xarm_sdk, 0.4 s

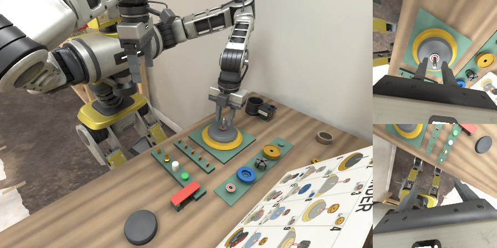R 230 -52 1072, 0 0 -100, 50 -87 0, 92. L 395 130 870, 0 0 -100, 100 8 0, 34. Base. Camera 639 -371 1289, -50 60 -63, 78 63 -1
right.set_servo_cartesian([229.5, -52.3, 1071.6, -179.9, 0.1, 29.9])
right.set_gripper_position(711)
left.set_servo_cartesian([395.5, 130.4, 870.3, 179.9, 0.3, 94.3])
left.set_gripper_position(265)
base.move(0.0, 0.0, 0.0)

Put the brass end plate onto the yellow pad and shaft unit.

left.set_servo_cartesian([449.3, 139.9, 907.2, 179.8, -0.1, 103.5])
left.set_gripper_position(520)
base.move(-0.1, 0.0, 0.0)
